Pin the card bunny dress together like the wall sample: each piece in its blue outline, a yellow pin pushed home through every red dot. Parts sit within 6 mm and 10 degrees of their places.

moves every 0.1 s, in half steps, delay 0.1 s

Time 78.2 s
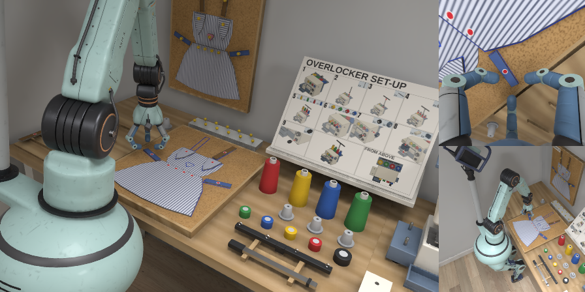C530 R449660525500600500406500535046t500468633i527515633m473515633e447521482

R403496518500506503500
R400504519502506501500
R399506516500506503500
R399504516500508503500
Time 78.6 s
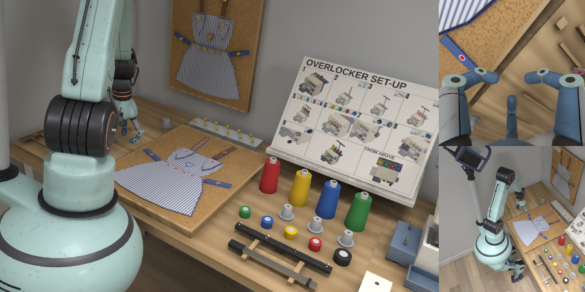C530 R427660529499600501408499539047t500468633i527516633m473515633e437522484

R400504519500508503500
R400506519500506503500
R398504517502506504500
R398504517502506504500
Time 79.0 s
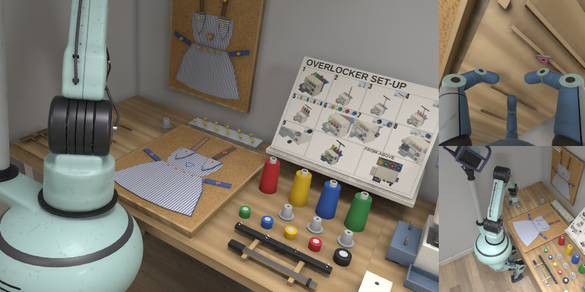C530 R404661532498600501410497544047t500468633i527516633m473515633e426525488

R400504519502506504500
R400504519500506503500
R401504517500508503500
R401506517502508504500
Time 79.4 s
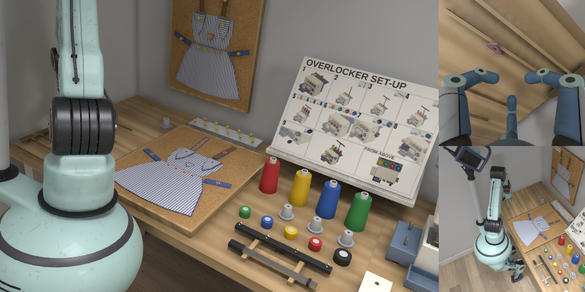C530 R382662536496600502413496548047t500468633i527516633m473515633e415530491

R401506517502506504500
R403504518500506503500
R407504516500506503500
R426502514503504502500
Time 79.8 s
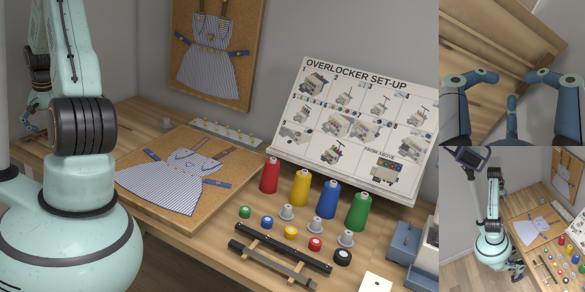C530 R361663540495600503415494553047t500468633i527516633m473515633e403537493

R448502508503504502500
R475502503500502503500
R493500502
hold
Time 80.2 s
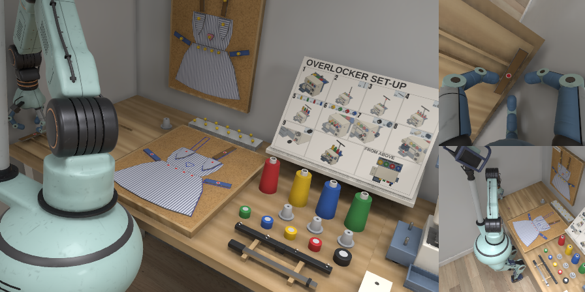C530 R354663541494600503416493554047t500468633i527516633m473515633e399539493

hold
R501514498
R501528498500498500500
R500532500
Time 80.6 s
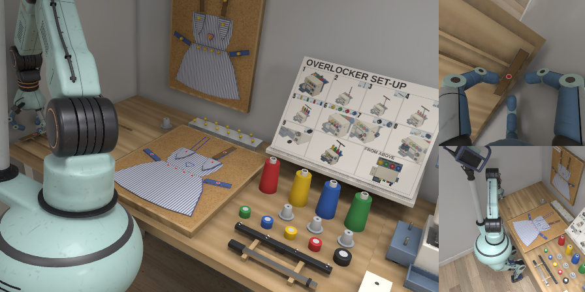C530 R354666541494600503416493553047t500468633i527516633m473515633e399541494

R498528499500498500500
R500518497
R500506500
hold
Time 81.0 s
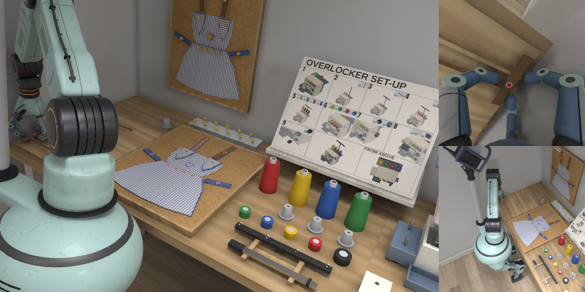C530 R354670541494600503415493553047t500468633i527516633m473515633e398543495

Rt500504500i495497500m505497500
R500500500
hold
Rt500506500i495497500m505497500
Rt500506500i499500500m505497500
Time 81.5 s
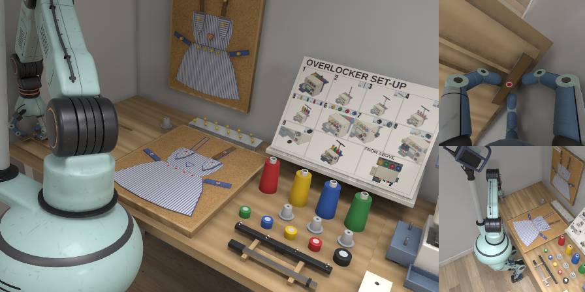C530 R354670541494600503415493553038t500472633i523513633m477513633e398543495

Rm501500500
Rt500503500
Rt500503500
Rt500503500m500500499
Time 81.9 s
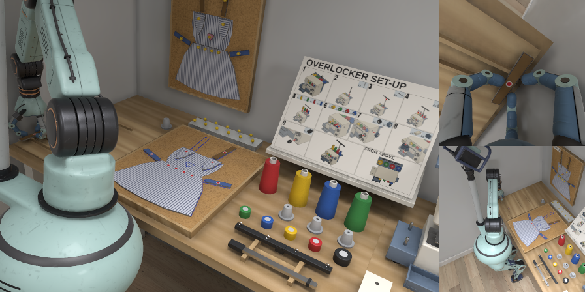C530 R354670541494600503415493553033t500478633i522513633m478513633e398543495

Rt500503499
Rt500503499
Rt500503500
Rt500498500i499499499m501499499
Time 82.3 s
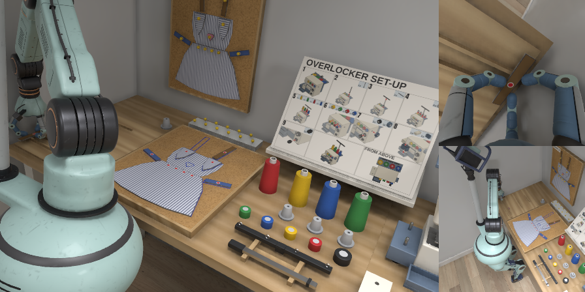C530 R354670541494600503415493553031t500481632i522514633m478513633e398543495

Rt500499499i496497498m504497498
R500496500t500501498i495496497m506497497
R506478499t500501499i496497498m505497498
R516458499
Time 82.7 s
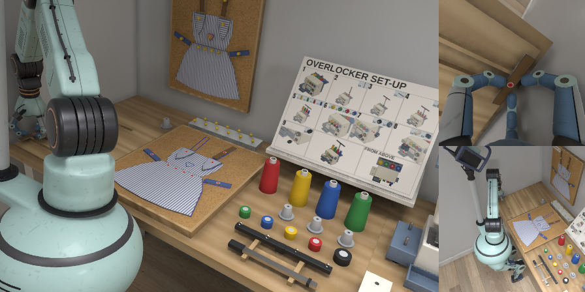C530 R354669541494600503415493553027t500481632i519512631m480512632e398542495

R542452502m501499500
R568456504501498498500t500501500
R588474504500498497500
R598490504498498499500t500502499m501499499
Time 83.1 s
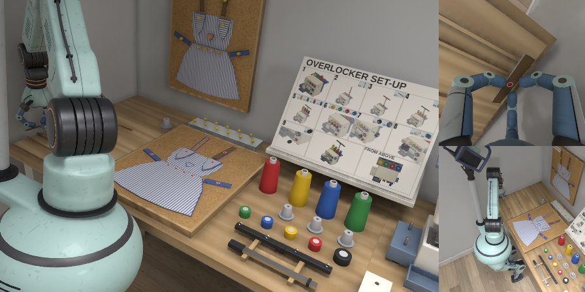C530 R365659541494600504415493552025t500481632i518511631m482511631e408534492

R605498505498498499500
R606500506500498497500
R605500505500498497500t500502500
R602500505498496499500i498498500
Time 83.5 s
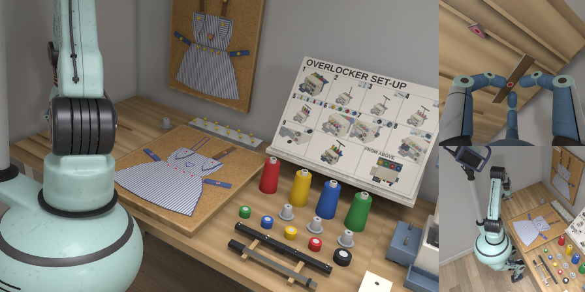C530 R388659543495600503414494551025t500481632i518511631m482511631e420530491

R605500505i499498500
R605502505498498496500
R605500505498498496500t500502499i498498499m501498500
R605500505500498497500t500503499m502498499
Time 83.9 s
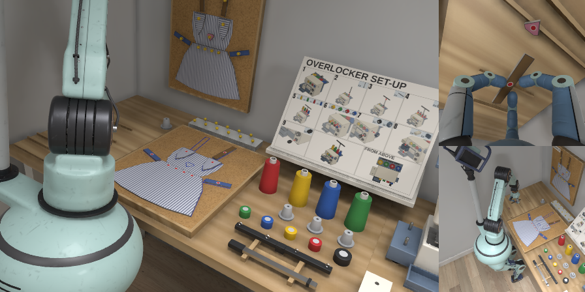C530 R411659544496600502413495549024t500481632i518511632m482511631e431528491

R602500505500498497500
R604500507500496497500
R602500505t500502499i498499499m502499499
R583500503500498497500t500503501i498498501m502499502
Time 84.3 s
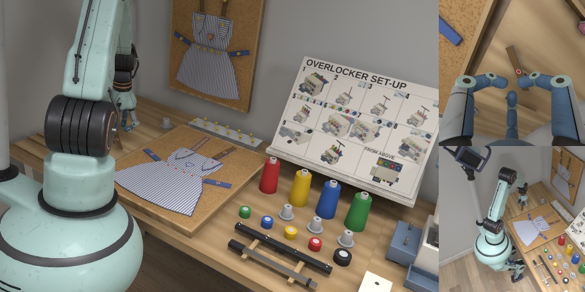C530 R433659545497600502412496547019t500484631i516509631m484509630e442528491

R542500502i498498502
R509500502t500503502i498499502m502499502
Rt500503501i497498501m503498501
R500500500500500500500t500504500i496498500m504497500
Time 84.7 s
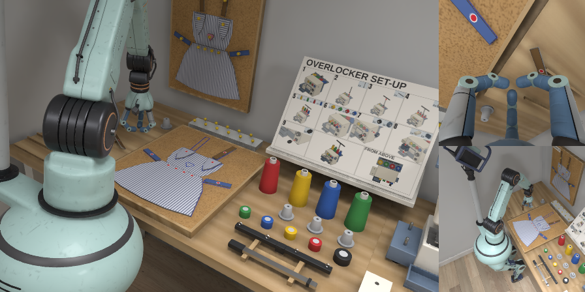C530 R442659545498600501411497546014t500487633i514508633m486508632e444528491

Rt500505500i495498500m504497500
Rt500505500i495498500m504497500
Rt500505500i496497500m504498500
R497500500t500495500i503502500m497502500
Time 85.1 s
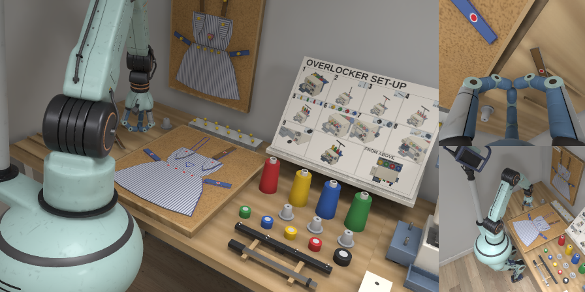C530 R442659545497600501411497546003t500493633i509506633m490505633e444528491

R484506495t500484500i515508500m486508500
R466512489498502499500t500479500i517509500m484509500
R453516486498504496500t500483500
R447518487500504497500
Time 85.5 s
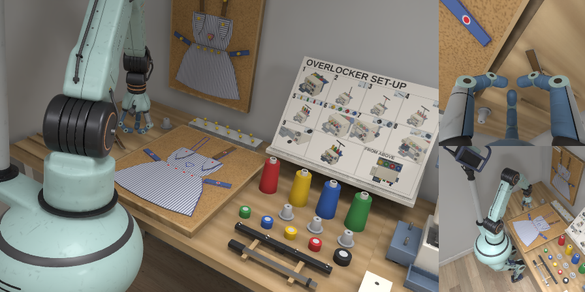C530 R437661544498600501412498547032t500477633i521512633m479512633e441528492

R451516488498504499500
R459514488
R475508493
hold
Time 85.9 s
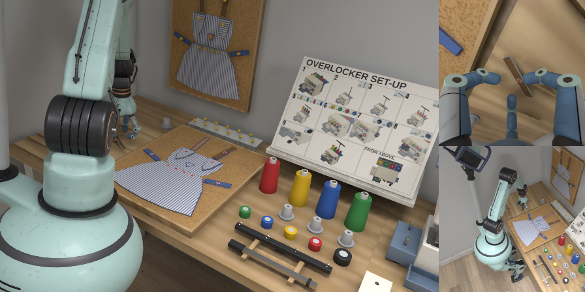C530 R427664541500600500413500549042t500471633i525514633m475514633e436530493

R500500500500500500500
hold
hold
R505512504500504500500
R511524506500506500500
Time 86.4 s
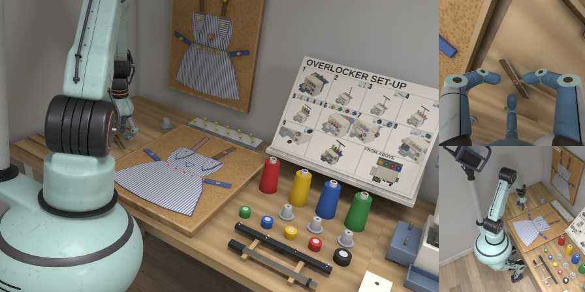C530 R427664541500600500413500549042t500471633i525514633m475514633e436530494

R509526505
R505522504
R506514502
R509508505
